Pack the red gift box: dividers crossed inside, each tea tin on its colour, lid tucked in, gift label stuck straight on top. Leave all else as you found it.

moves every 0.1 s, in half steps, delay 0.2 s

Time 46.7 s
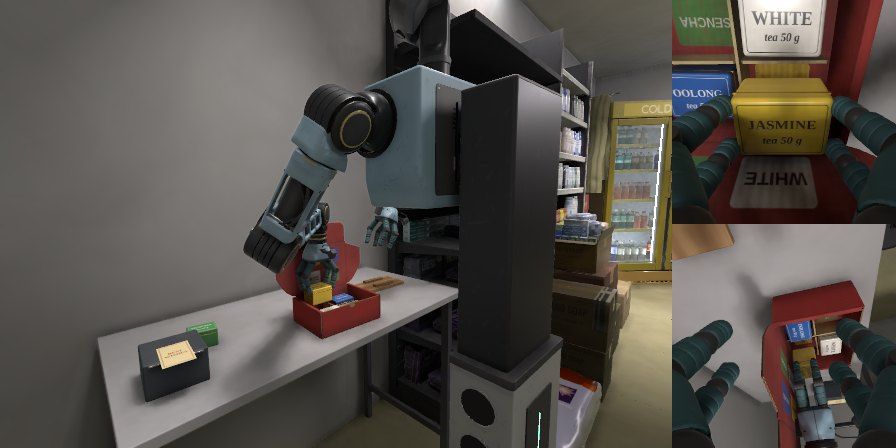C506 R536546520461589476545496411073t519456631i519545631m481544631r481456631e628473514 L484571478498600502420500440066t519540631i519457631m481458631r481540631e468526402

R498492515
hold
hold
R500500496500500500500
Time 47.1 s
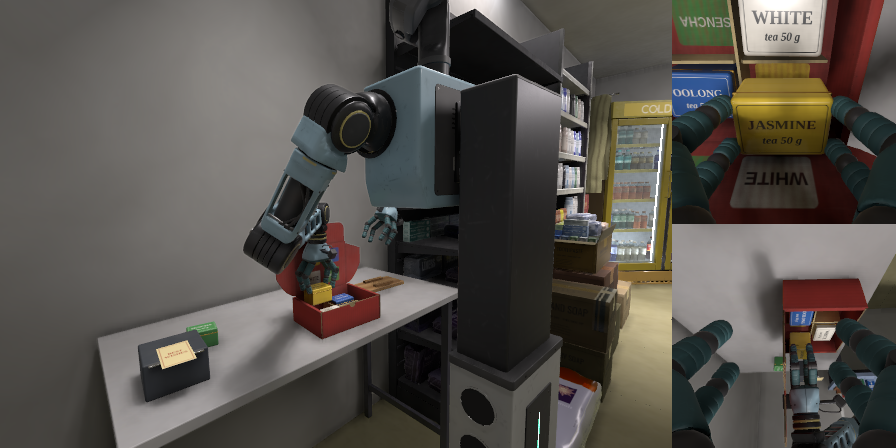C506 R536544528454582466559500419073t519456631i519545631m481544631r481456631e627474515 L484571478498600502420500440066t519540631i519457631m481458631r481540631e468526402

hold
hold
R499498497
hold
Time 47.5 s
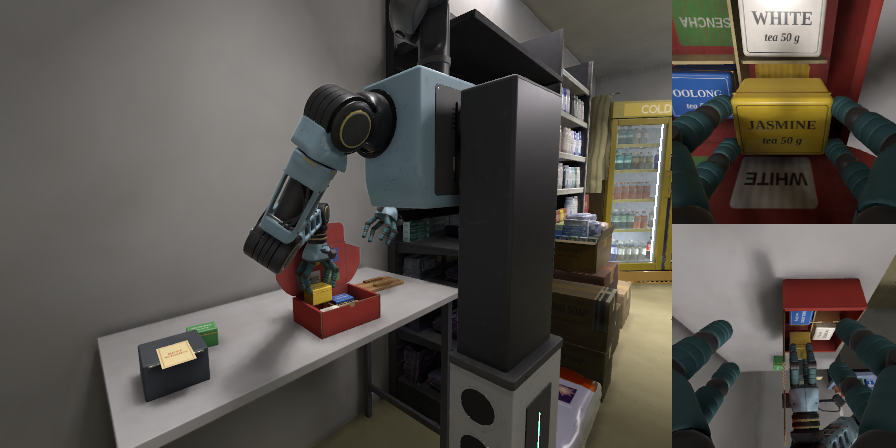C506 R536544528454582466559500419073t519456631i519545631m481544631r481456631e627475515 L484571478498600502420500440066t519540631i519457631m481458631r481540631e468526402

R499498494 L498498496
R497498493
hold
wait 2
L502510497497502505500
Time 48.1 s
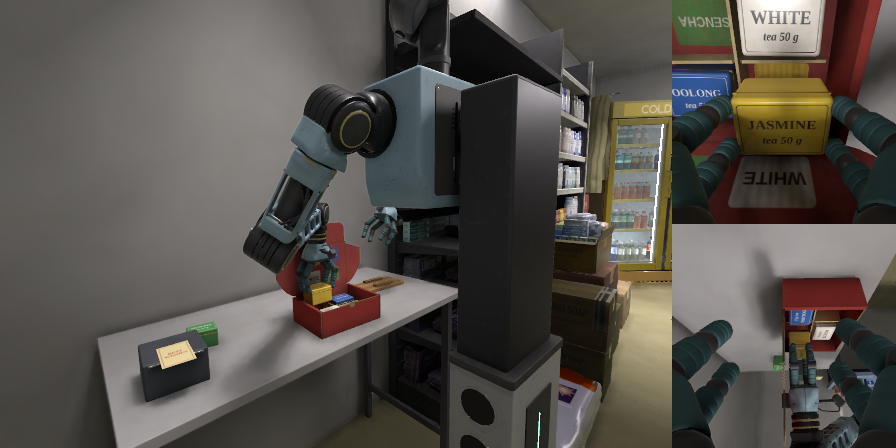C506 R535544528454582466559500419073t519456631i519545631m481544631r481456631e627475515 L484571477498600502420500440066t519540631i519457631m481458631r481540631e468526402

L504526498494502510500
L506540499494502510500
L503546499496500507500
L501544498
L499538497
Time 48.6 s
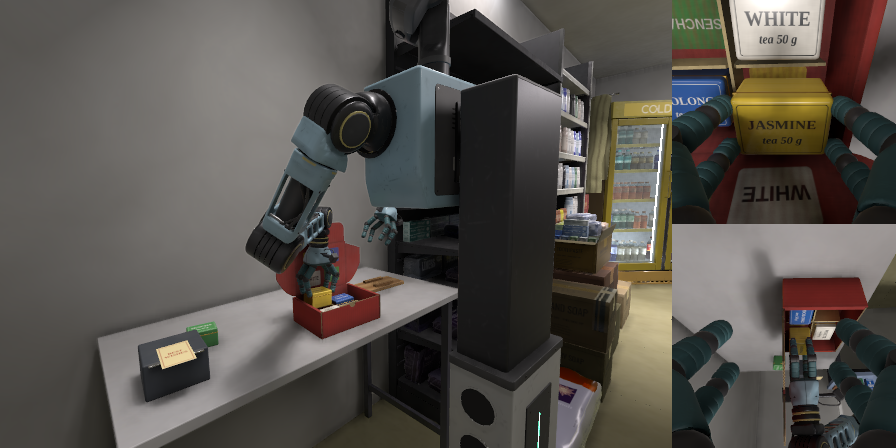C506 R535544528454582466559500419073t519456631i519545631m481544631r481456631e627475515 L484575477494600499419494441066t519540631i519457631m481458631r481540631e469526403

L500530496
L500522496
L499514497
hold
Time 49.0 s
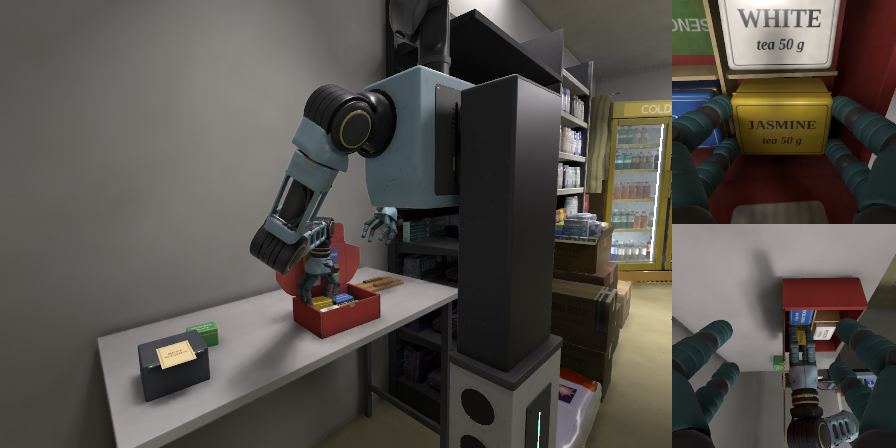C506 R535544528454582466559500419073t519456631i519545631m481544631r481456631e627475515 L484583478492600498419493441066t519540631i519457631m481458631r481540631e471527404

hold
L499498497
hold
Lt500487499i500521498m500521498r500481498
Lt500496500i500507500m500507500r500494500
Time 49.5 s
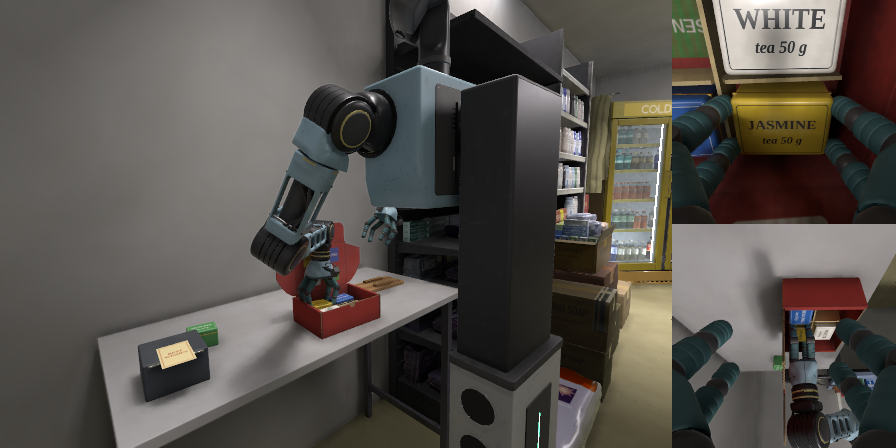C506 R535544528454582466559500419073t519456631i519545631m481544631r481456631e627475515 L484585477492600499419493441066t519540631i519457631m481458631r481540631e471527403

Lt500501500i500499500m500499500r500501500
Lt500503500i500497500m500497500r500503500
Lt500503500i500497500m500497500r500503500
hold
L499496497
L499482497
L500462496
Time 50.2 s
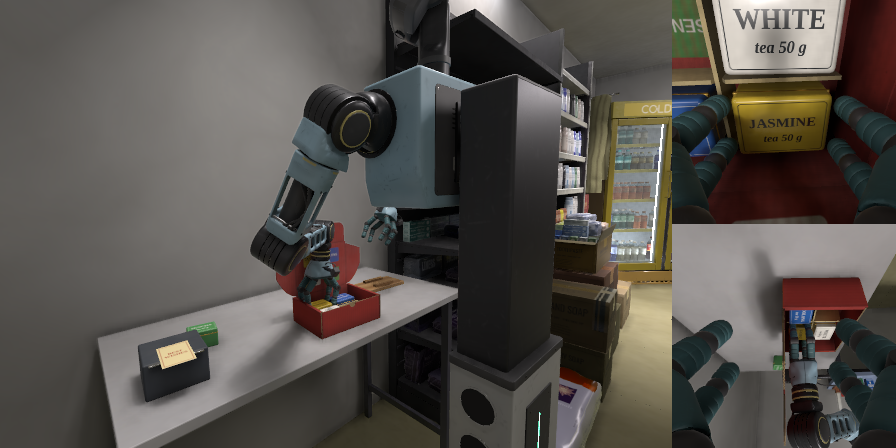C506 R535544528454582466559500419073t519456631i519545631m481544631r481456631e627475515 L484585477492600499419493441073t519544631i519454631m481455631r481544631e471527403

L501430494t500501500i500501500m500501500
L498408485503502502500
L467416459510504506500
L429440428518506509500i500501500
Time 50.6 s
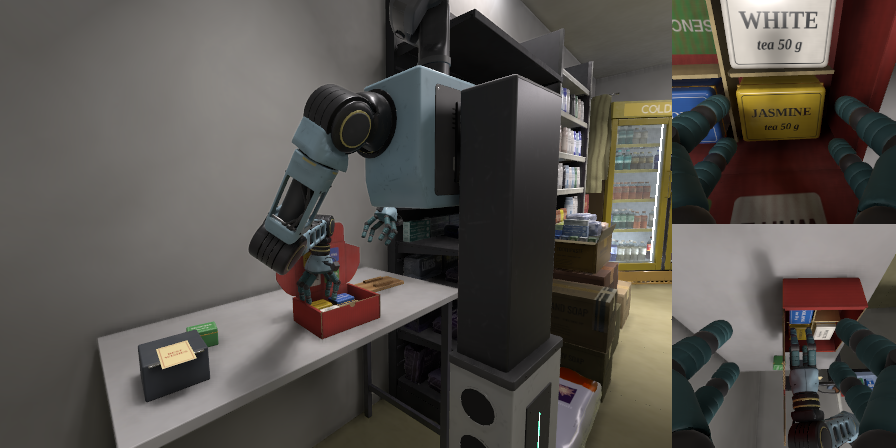C506 R535544528454582466559500419073t519456631i519545631m481544631r481456631e627475515 L484579477492600499419493441074t519544631i519454631m481454631r481544631e470527403

L398468407523506512500
L384482398523506512500
L376492403520506510500
L373498413514508508500
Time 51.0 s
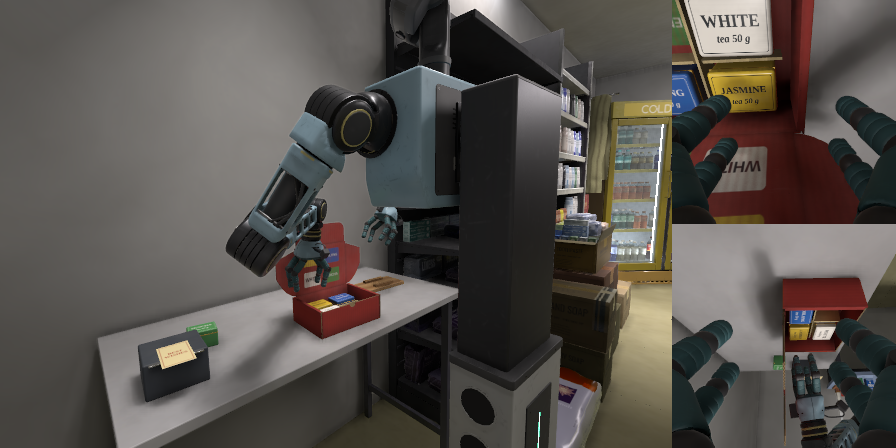C506 R535544528454582466559500420073t519456631i519545631m481544631r481456631e627475515 L475567468488599509418495443073t519544631i519455631m481455631r481544631e461524390

L367504426507508504500
L360508438501506498500
L354514451493506493500
L351518463486504489500
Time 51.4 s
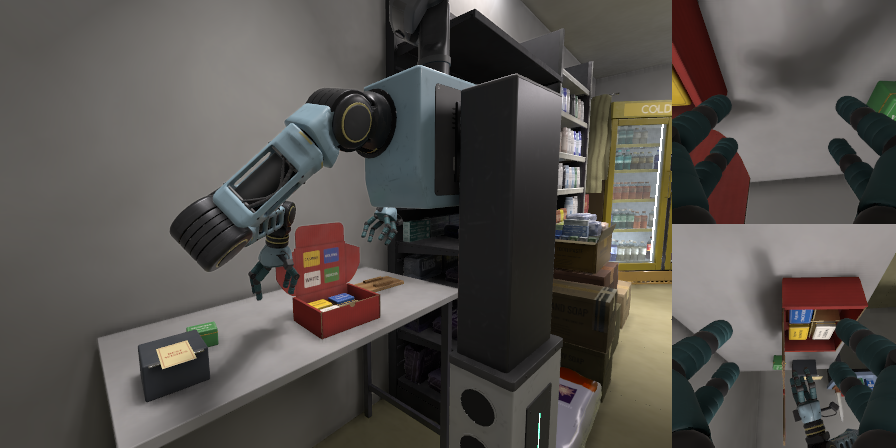C506 R535544527454582466559500419073t519456631i519545631m481544631r481456631e627475515 L452566452484597519416497446073t519544631i519455631m481455631r481544631e451513366

L353520471481504486500
L363520479479504485500
L389518486482504487500
L422512490485502491500
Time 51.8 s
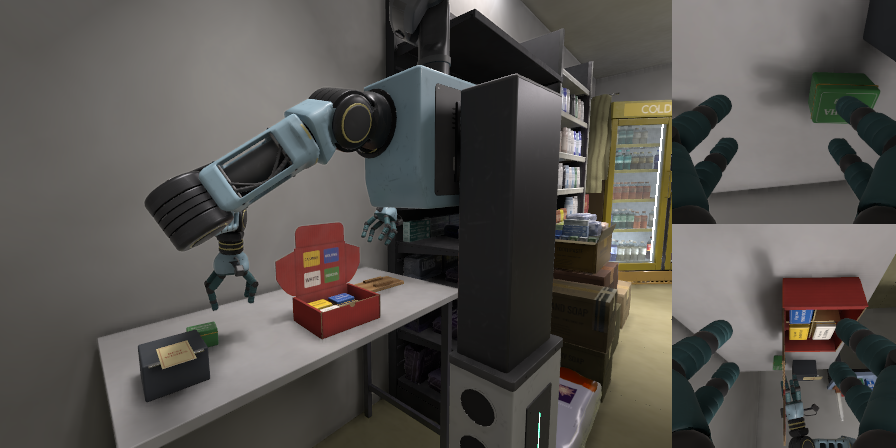C506 R535544528454582466559500419073t519456631i519545631m481544631r481456631e627475515 L426569445491599513414499449073t519544631i519455631m481455631r481544631e446505363

L459506494
L484502495
hold
hold
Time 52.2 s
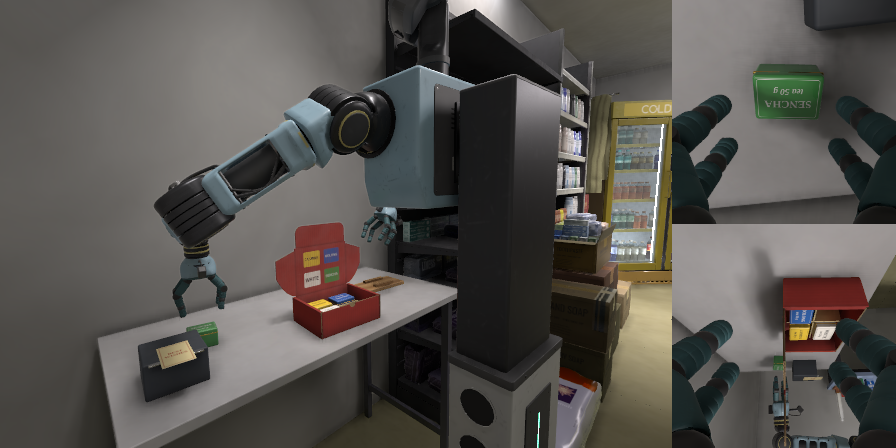C506 R535544528454582466559500419073t519456631i519545631m481544631r481456631e627475515 L410572443499600504413501451073t519544631i519455631m481455631r481544631e445506372

L503500499
hold
hold
L504498500
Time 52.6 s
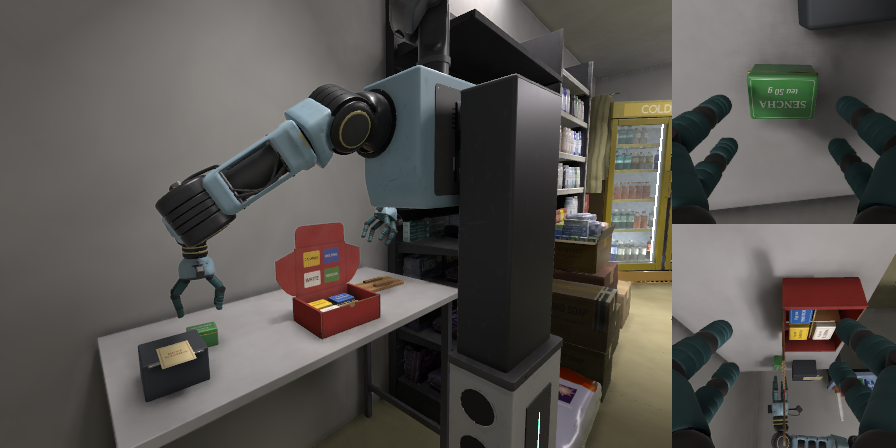C506 R535544528454582466559500419073t519456631i519545631m481544631r481456631e627475515 L409572442498600503413500451073t519544631i519455631m481455631r481544631e445506373

L504498500
L504500500
hold
hold
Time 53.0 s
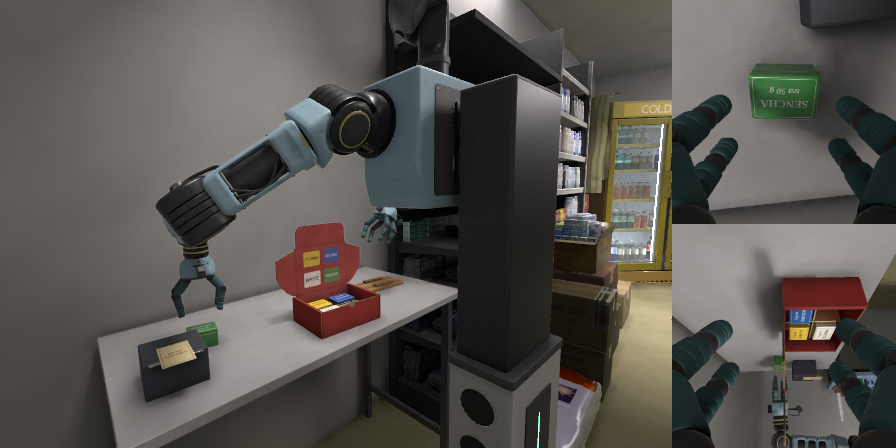C506 R535544528454582466559500419073t519456631i519545631m481544631r481456631e627475515 L410572443498600503413500451073t519544631i519455631m481455631r481544631e445506373

hold
L501512498t500504500i500496500m500496500r500505500
L501528498500502500500
L499550497
L499560497
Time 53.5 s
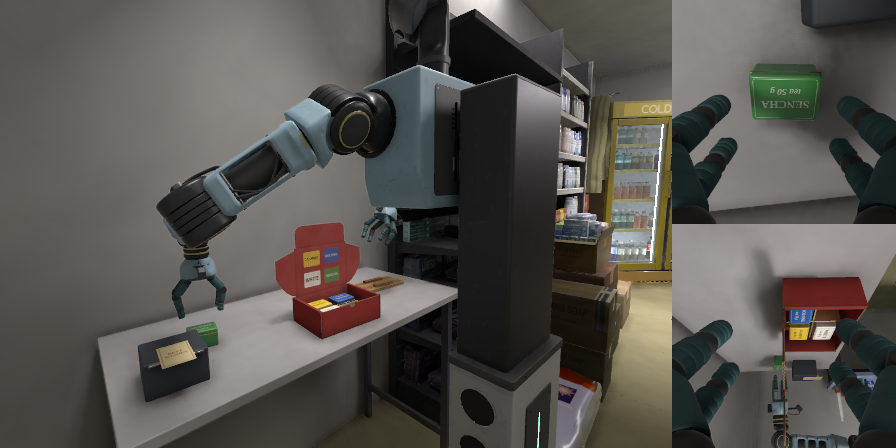C506 R535544528454582466559500419073t519456631i519545631m481544631r481456631e627475515 L410574443498600503413500451077t519546631i519453631m481454631r481546631e445507373

L501558498500500500500t500501500
L501544498
L503526499
hold
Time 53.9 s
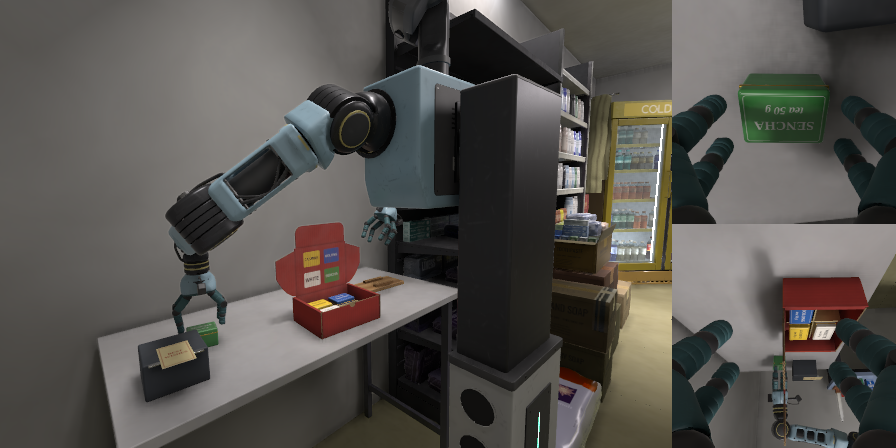C506 R535544528454582466559500419073t519456631i519545631m481544631r481456631e627475515 L410584443499600503413500451081t519548631i519451631m481451631r481549631e446510376

L501502498
hold
hold
hold
hold
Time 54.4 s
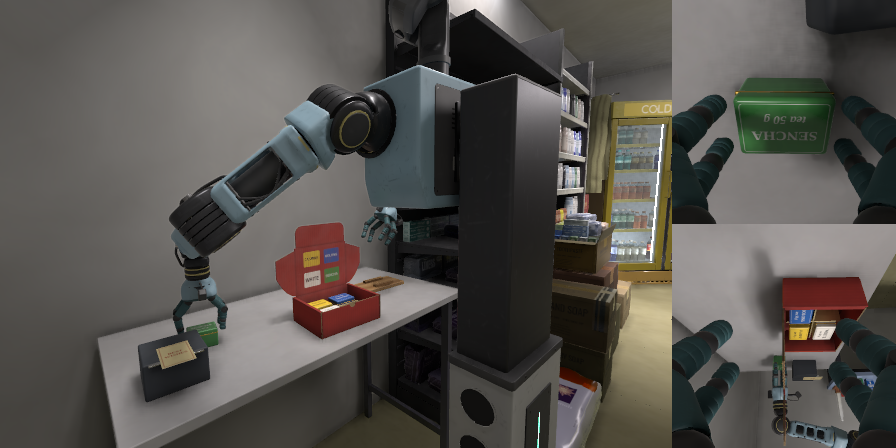C506 R535544528454582466559500419073t519456631i519545631m481544631r481456631e627475515 L409586443498600503413500451081t519549631i519451631m481451631r481549631e447511377

L501498498
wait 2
Lt500494500i500505500m500505500r500496500
hold
L501498498t500494500i500505500m500505500r500496500
Lt500495500i500505500m500505500r500496500
Lt500494500i500505500m500505500r500495500
Lt500499500i500501500m500501500
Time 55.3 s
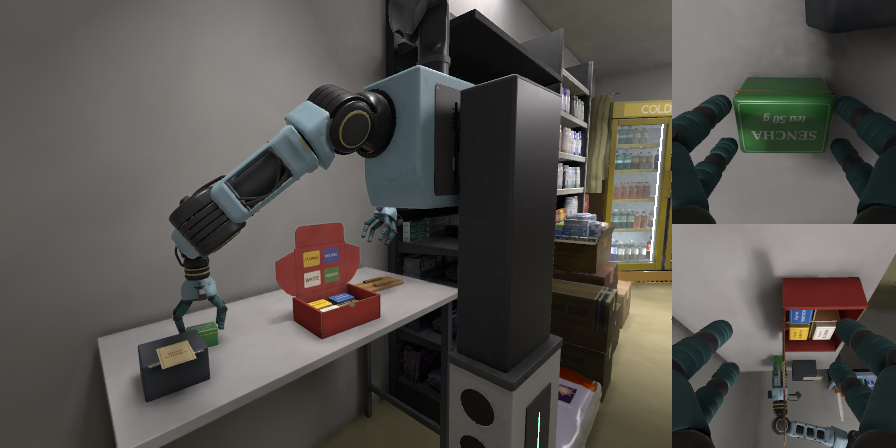C506 R535544528454582466559500419073t519456631i519545631m481544631r481456631e627475515 L409586443498600503413500451072t519543631i519455631m481455631r481546631e447511377

Lr500495500
Lt500495500i500507500m500507500r500495500
Lt500488499i500518499m500518499r500485499
Lt500482498i500528496m500528496r500476496
L501488498t500481498i500528496m500528496r500474496
L501468498
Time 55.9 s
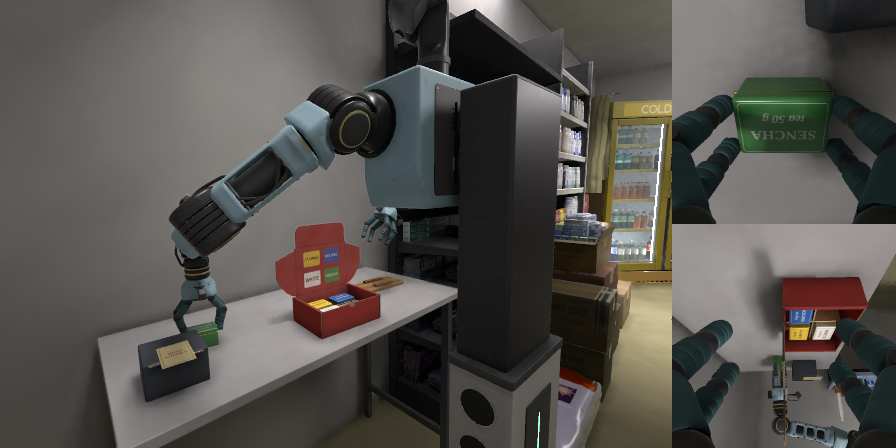C506 R535544528454582466559500419073t519456631i519545631m481544631r481456631e627475515 L409586443498600503413500451066t519540631i519458631m481458631r481541631e447511377

L501436498
L502402497
L523386500
L556394504501498498500
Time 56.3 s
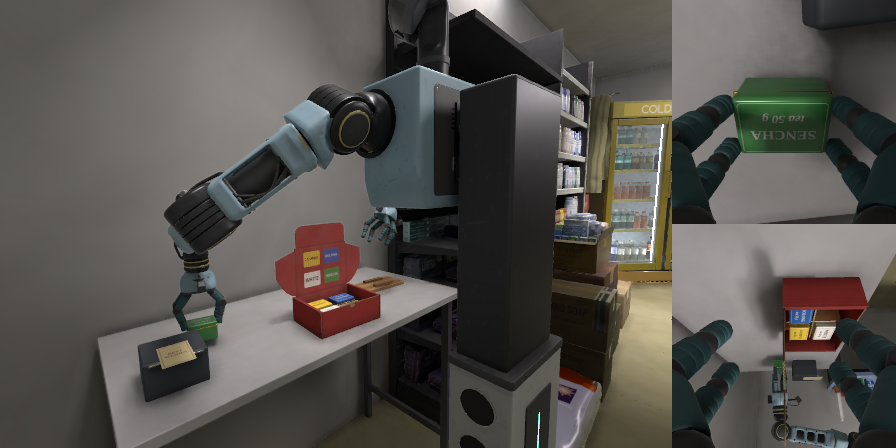C506 R535544528454582466559500419073t519456631i519545631m481544631r481456631e627475515 L409579443498600503413500451066t519540631i519458631m481458631r481541631e446509375

L594422511
L624458512498496499500
L639482517498496499500
L646494522499494497500
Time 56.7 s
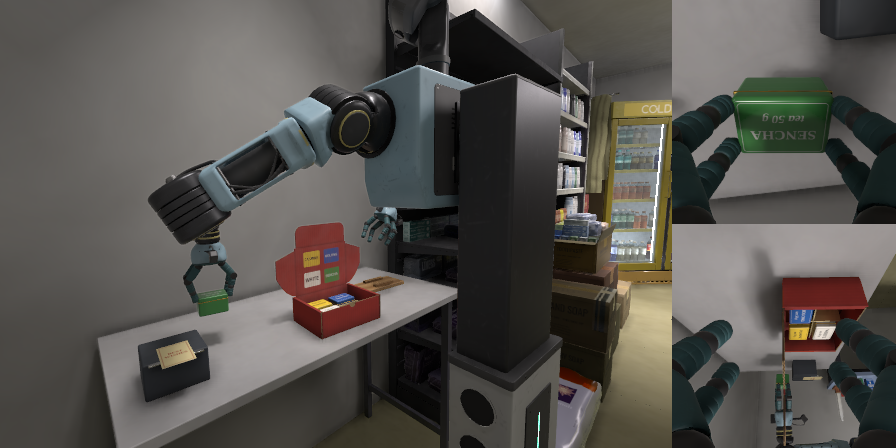C506 R535544527454582466559500420073t519456631i519545631m481544631r481456631e627475515 L420562444498600504413500450066t519540631i519458631m481458631r481541631e444504369

L647498529
L644500532501496498500
L644500541501496498500
L641500546501494498500
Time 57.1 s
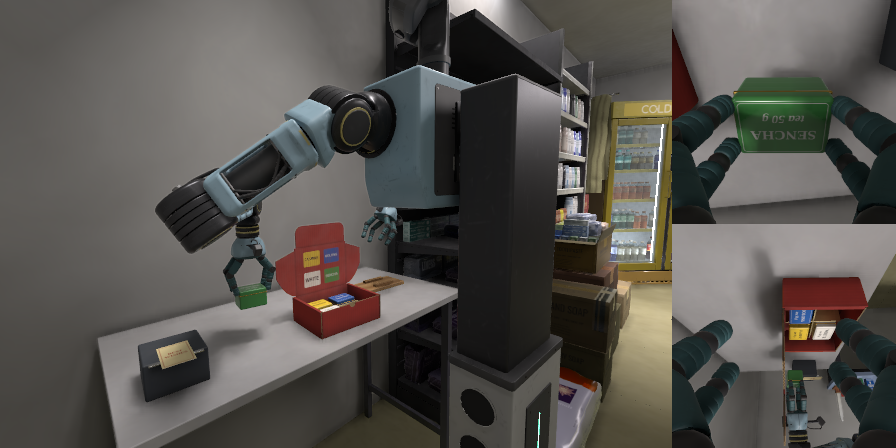C506 R535544528454582466559500419073t519456631i519545631m481544631r481456631e627475515 L445561448498600503415500448066t519540631i519458631m481458631r481541631e446508369

L639498552
L637500556499496497500
L635498559501496498500
L632500560500496500500e566542595
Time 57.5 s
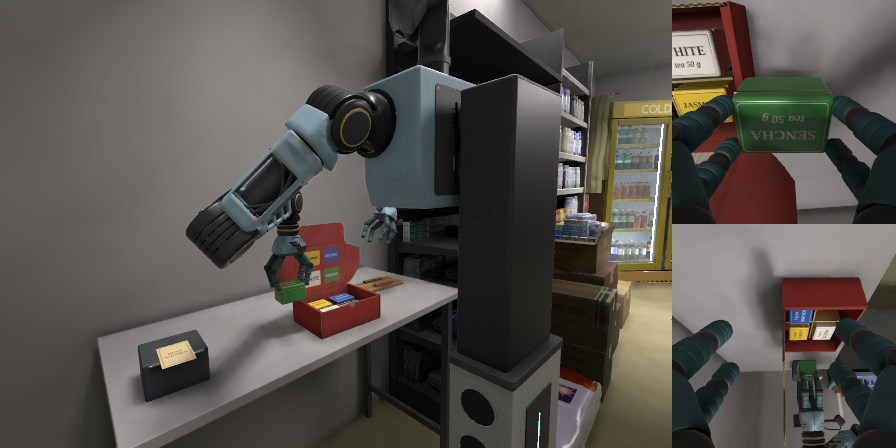C506 R535544528454582466559500419073t519456631i519545631m481544631r481456631e627475515 L472562458498600503417500445066t519540631i519458631m481458631r481541631e454519384

L632500560500496500500
L632500560501496498500
L624508557501496498500
L610524551501496498500
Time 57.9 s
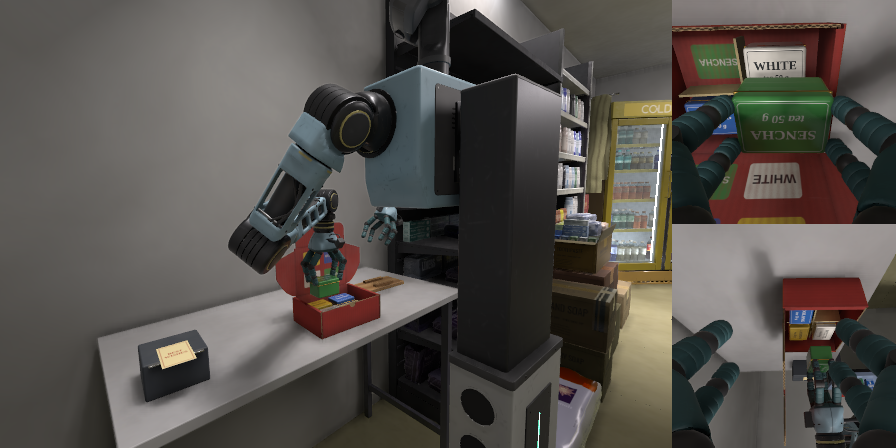C506 R535544528454582466559500419073t519456631i519545631m481544631r481456631e627475515 L493562468498600502418499443066t519540631i519458631m481458631r481541631e463524397

L581540536
L545548518
L517542503
L500526496
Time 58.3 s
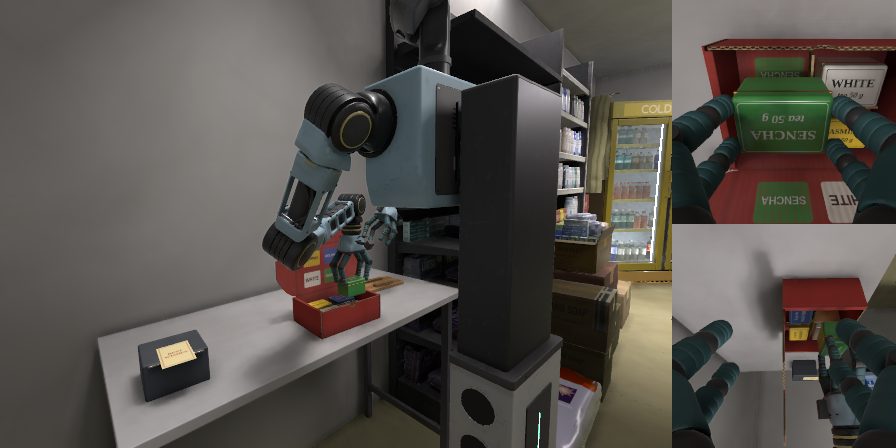C506 R536544528454582466559500419073t519456631i519545631m481544631r481456631e627474515 L512568478498600502419499441066t519540631i519458631m481458631r481541631e477527410

L498510496503500499500
hold
hold
hold
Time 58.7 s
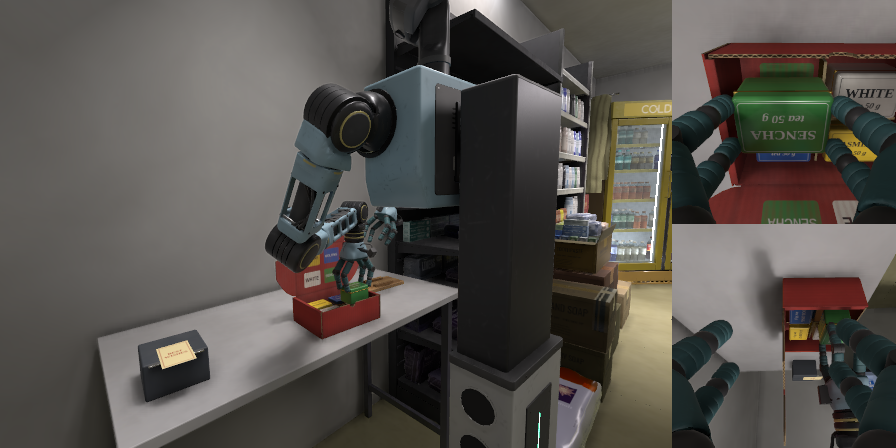C506 R535544528454582466559500420073t519456631i519545631m481544631r481456631e627475515 L512571478498600503419500441066t519540631i519458631m481458631r481541631e477528409

hold
L498498496
L496498495
hold
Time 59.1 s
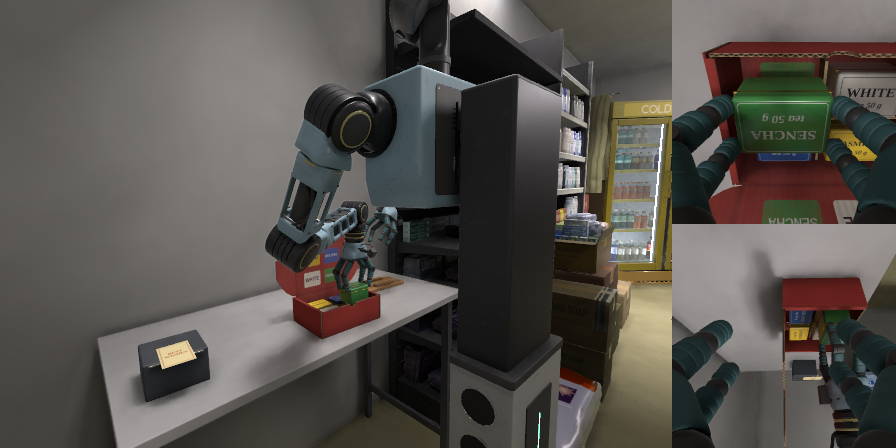C506 R535544528454582466559500419073t519456631i519545631m481544631r481456631e627475515 L512571478498600503419500441066t519540631i519458631m481458631r481541631e477528409

hold
hold
L498512496504500493500
L497528493507500488500
L495542492
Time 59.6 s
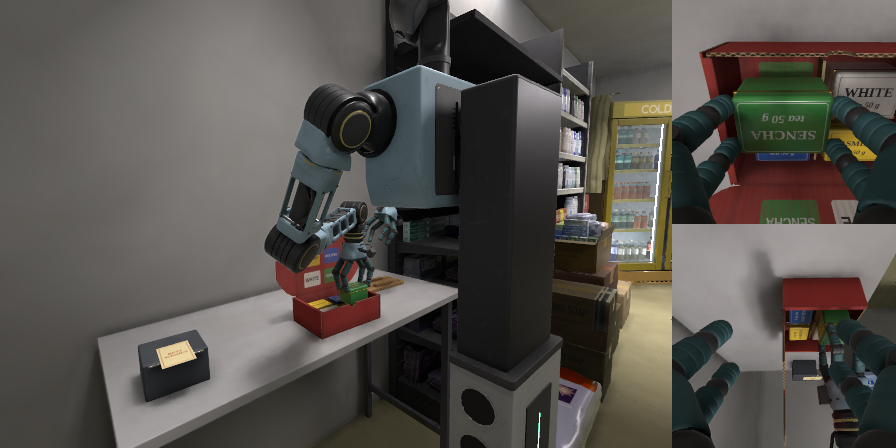C506 R535544528454582466559500419073t519456631i519545631m481544631r481456631e627475515 L512571477498600503419500441066t519540631i519458631m481458631r481541631e477528409

L495548492506498494500
L498544496
L499540497
L501530498
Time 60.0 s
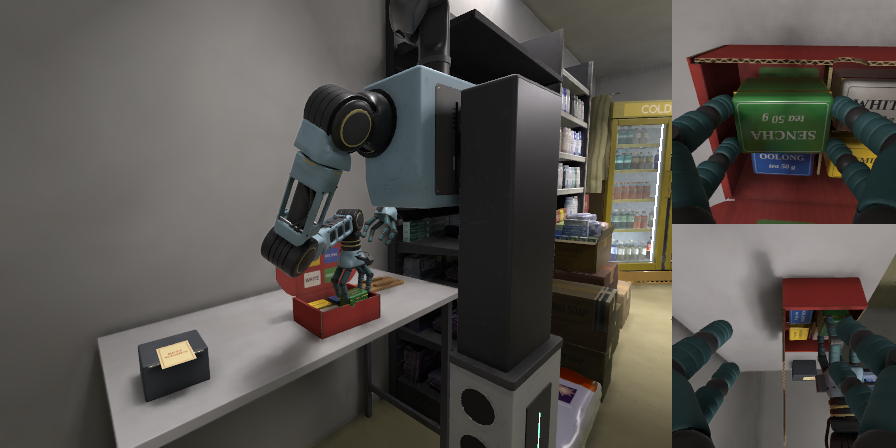C506 R535544528454582466559500419073t519456631i519545631m481544631r481456631e627475515 L511579477504600507420507441066t519540631i519458631m481458631r481541631e476529404

L499524497
hold
hold
hold
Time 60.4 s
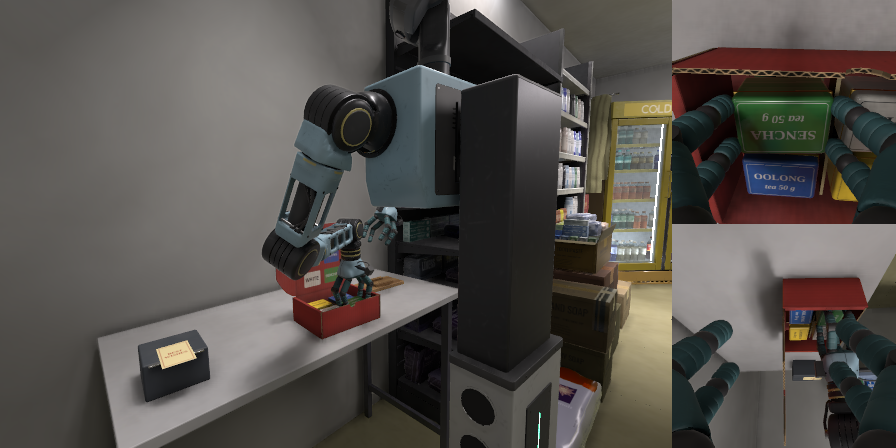C506 R535544528454582466559500419073t519456631i519545631m481544631r481456631e627475515 L511584477504600507420507441066t519540631i519458631m481458631r481541631e476530404

L499502497t500487499i500521498m500521498r500481498
Lt500496500i500507500m500507500r500494500
L499500497t500501500i500499500m500499500r500501500
L499500497t500503500i500497500m500497500r500503500
Lt500503500r500503500
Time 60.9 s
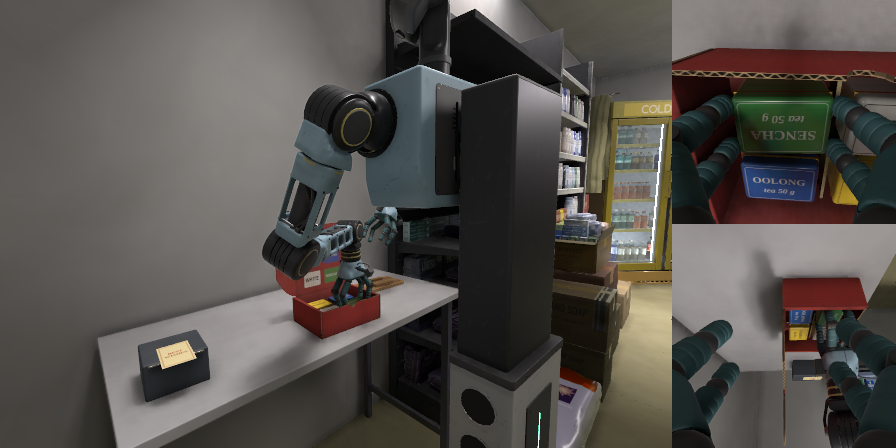C506 R535544528454582466559500419073t519456631i519545631m481544631r481456631e627475515 L511585477504600507420507441067t519540631i519457631m481458631r481541631e477530404

hold
L499496497
L499486497m500501500
L499470497i500501500
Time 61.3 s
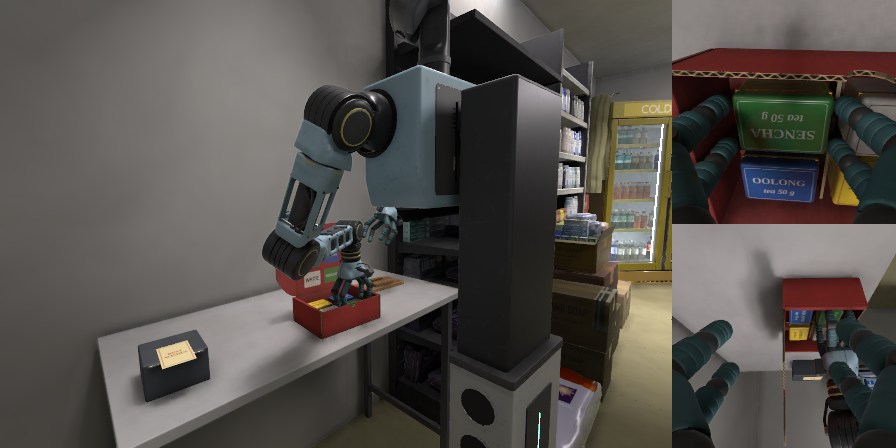C506 R535544528454582466559500419073t519456631i519545631m481544631r481456631e627475515 L511585477504600507420507441072t519543631i519455631m481455631r481544631e477530403

L500450493t500501500
L499436490
L500438488
L499448490
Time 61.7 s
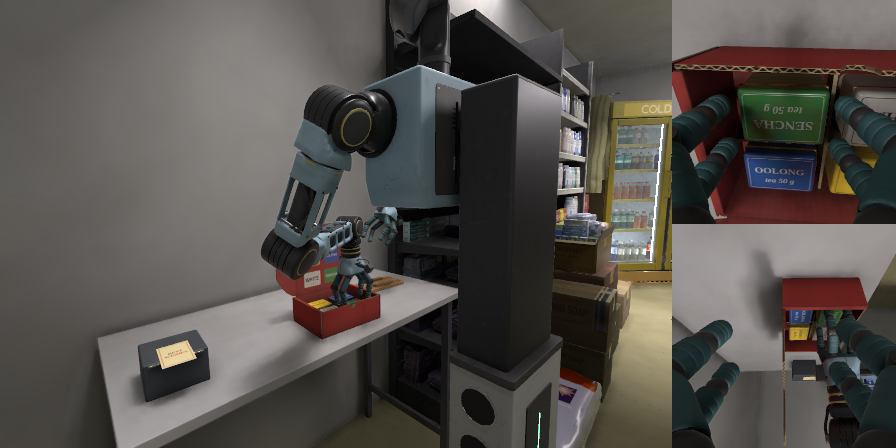C506 R535544528454582466559500419073t519456631i519545631m481544631r481456631e627475515 L511580477504600507420507441073t519544631i519455631m481456631r481544631e476529404

L500468493
hold
hold
hold
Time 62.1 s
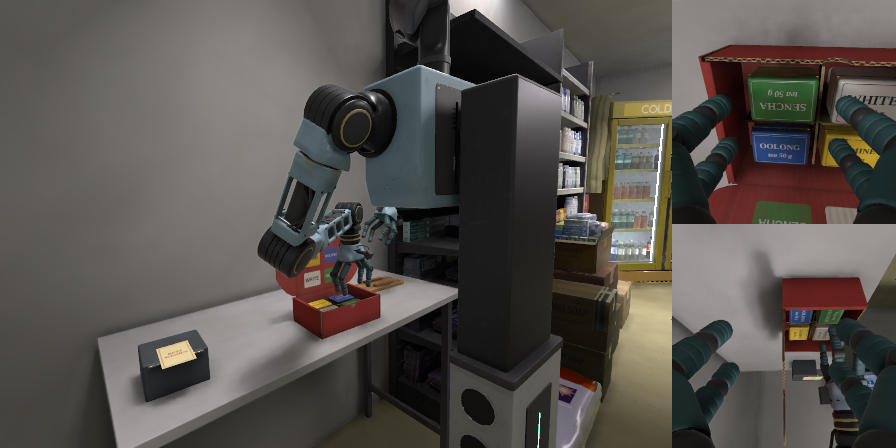C506 R535544528454582466559500419073t519456631i519545631m481544631r481456631e627475515 L511571475504600508420507441073t519544631i519455631m481456631r481544631e474529404

B499500500
B491504499
B478510498
B467514497
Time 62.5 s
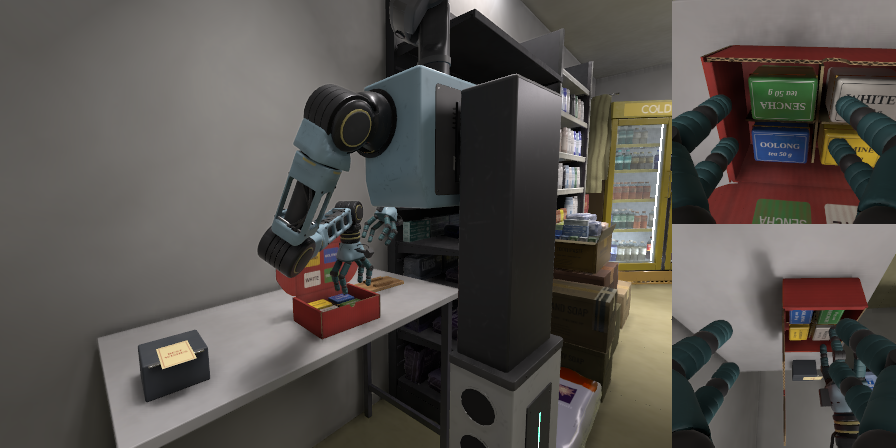C506 R536544527454582466559500419073t519456631i519545631m481544631r481456631e627474514 L511571475504600507420507441073t519544631i519455631m481456631r481544631e475529403

B466515496
B474511497
hold
hold
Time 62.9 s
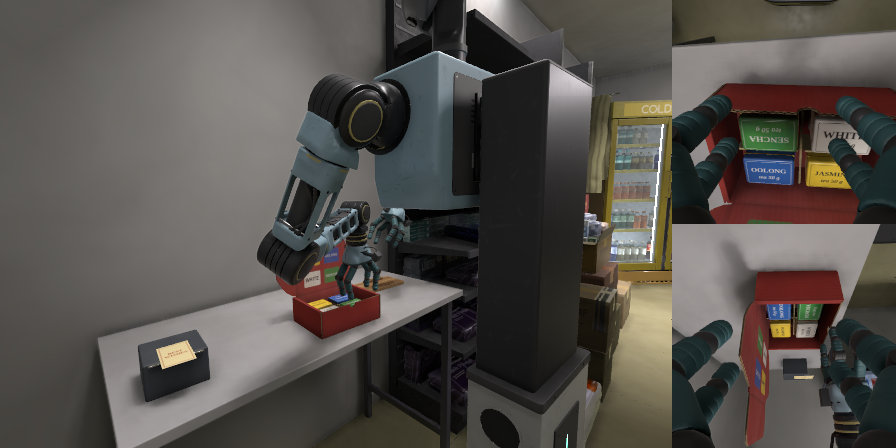C506 R540543513453582467559501419073t519456631i519545631m481544631r481456631e631474502 L516570461504600508419508442073t519544631i519455631m481456631r481544631e477529392

hold
hold
hold
hold
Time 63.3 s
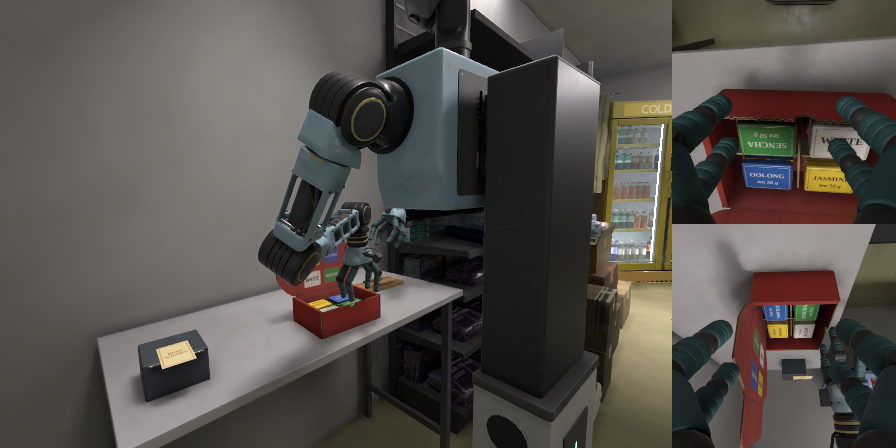C506 R540545514453582466558500419073t519456631i519545631m481544631r481456631e631475499 L515571462504600507419507441073t519544631i519455631m481456631r481544631e478528390

hold
hold
hold
hold
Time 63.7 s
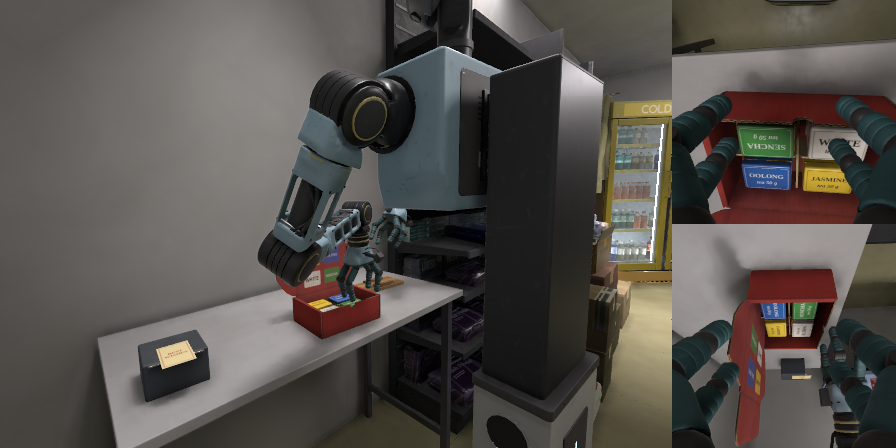C506 R541543512453582467558501419073t519456631i519545631m481544631r481456631e632474499 L516570460504600508419507442073t519544631i519455631m481456631r481544631e478529390

hold
hold
Rt500509500i500492500m500492500r500508500 L485490493502510501500t500491500i500509500m500508500r500492500
Rt500512500i500489500m500488500r500512500 L469480493503522499500t500487500i500512500m500512500r500488500
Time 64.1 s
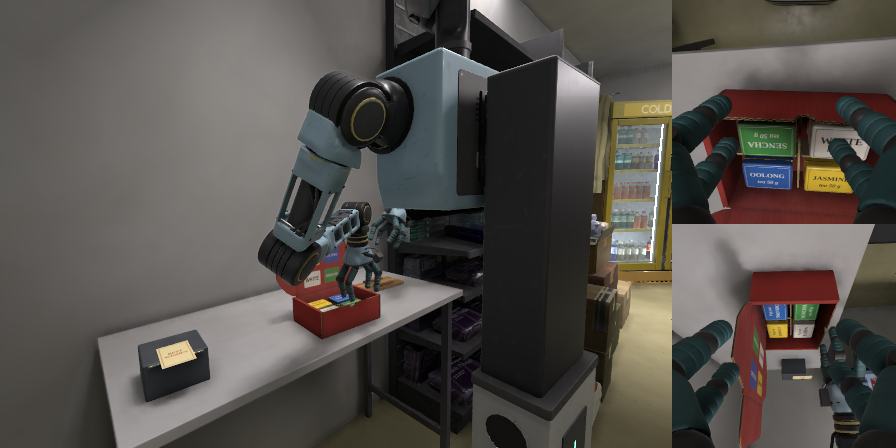C506 R540544513453582466558500419073t519456631i519545631m481544631r481456631e631475499 L516571461504600507419507441073t519544631i519455631m481456631r481544631e478529390

Rt500512500i500489500m500488500r500512500 L442464491504538500500t500488500i500512500m500511500r500488500
Rt500512500i500488500m500488500r500512500 L421452487506552501500t500488500i500512500m500512500r500488500
Rt500512500i500488500m500488500r500512500 L409444484508562502500t500488500i500512500m500512500r500488500
Rt500511500i500488500m500488500r500512500 L404440484510566504500t500489500i500512500m500512500r500488500
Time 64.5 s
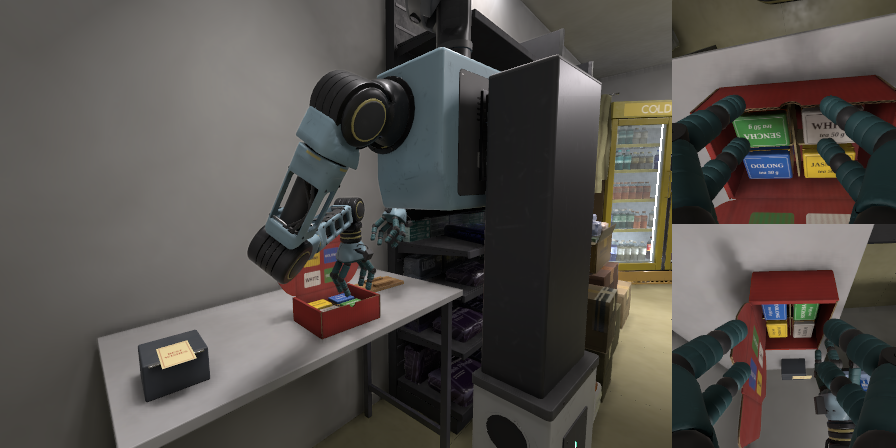C506 R540544513453582466558500419050t519468631i519535631m481533631r481466631e631475499 L509567460505600509411508455049t519532631i519466631m481466631r481533631e474527389

Rt500505500i500494500m500494500r500506500 L404440484510568504500t500498500i500504499m500504499r500496499
Rt500503500i500494500m500495500r500506500 L403440485508568502500t500494498i500510497m500510497r500490497
Rt500502500i500495499m500496499r500504499 L404442488508568502500t500498499i500503499m500504499r500497499
Rt500507498i500489497m500489497r500510497 L404444495508568502500t500493499i500509498m500510498r500490498
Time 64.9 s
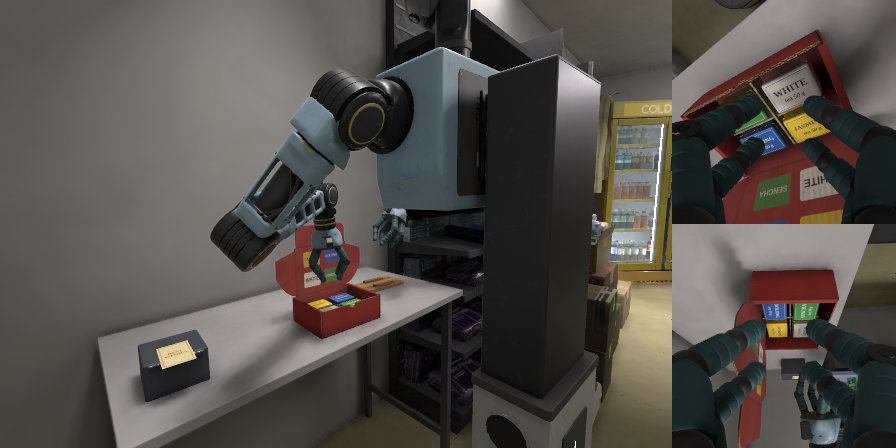C506 R540544513453582467558500419028t519479631i519523631m481522631r481478631e632475499 L493556457507599512400508494029t519522631i519477631m481477631r481523631e460519383

Rt500503500i500495499m500495499r500505499 L405446505509568501500t500500501i500500501m500500501r500500501
R497498498t500499501i500501501m500501501r500499501 L409450515508568502500t500498500i500504500m500504500r500496500
R478498505t500497501m500504501 L412454528510568504500t500502501i500498502m500497502r500503502
R454498514i500503501 L415460539510568504500t500502501i500498501
